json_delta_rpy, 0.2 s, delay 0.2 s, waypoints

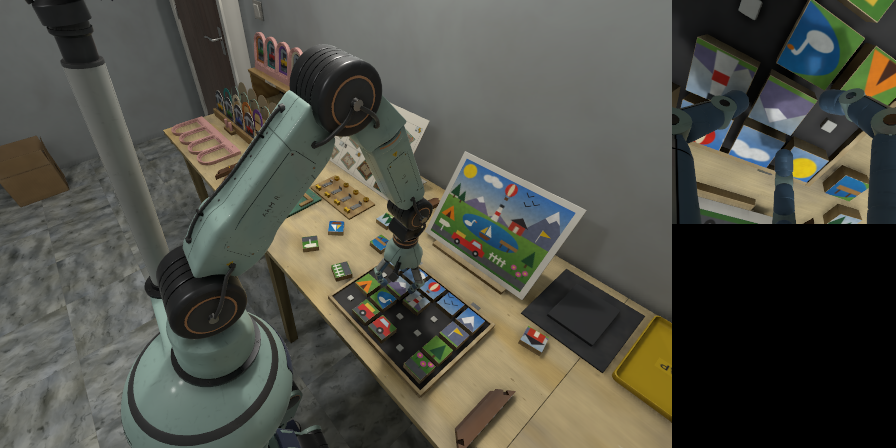R 428 -5 55, 1 0 -100, -9 100 0, 66, tips 0 -41 146, 35 20 147, -35 20 146. Base. Camera 0 -418 805, 36 63 -69, 85 -53 -4

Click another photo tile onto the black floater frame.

{"arm": {"position": {"x": 41.3, "y": 103.9, "z": 20.0}, "rotation": {"roll": 0.3, "pitch": 0.3, "yaw": -0.6}, "grip": 0.47, "thumb": {"thumb_x": 0.0, "thumb_y": -0.3, "thumb_z": 0.0}, "index": {"index_x": 0.5, "index_y": 0.6, "index_z": 0.2}, "middle": {"middle_x": -0.2, "middle_y": 0.6, "middle_z": 0.1}}, "base": {"forward": -0.1, "left": -0.2, "turn_left": 0.0}}
